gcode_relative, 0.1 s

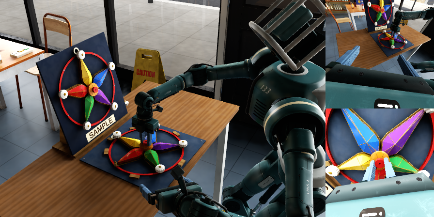R 564 -75 54, 0 0 -100, -89 46 0, 25. L 437 421 289, 50 -79 -36, -87 -48 -13, 110. Base. Camera 361 1120 975, 9 -84 -53, -100 -10 -1

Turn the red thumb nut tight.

T1 G91 G1 X0.0 Y0.0 Z0.0 A0.0 B0.0 C0.0 S35.2
